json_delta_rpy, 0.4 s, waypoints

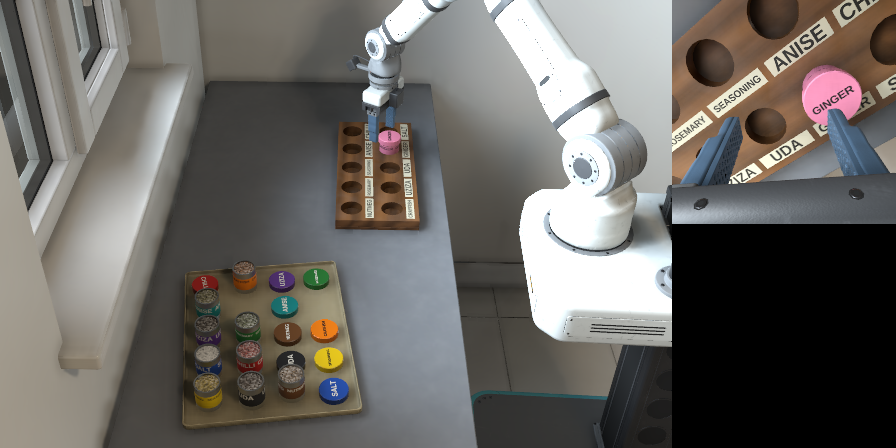R 455 -439 107, 0 -1 -100, -48 -88 1, 66. Base. Camera 449 1318 1196, 5 -79 -62, -100 -7 0

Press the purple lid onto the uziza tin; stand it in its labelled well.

{"arm": {"position": {"x": 61.7, "y": 145.1, "z": 0.1}, "rotation": {"roll": 0.5, "pitch": 0.1, "yaw": -0.5}}}
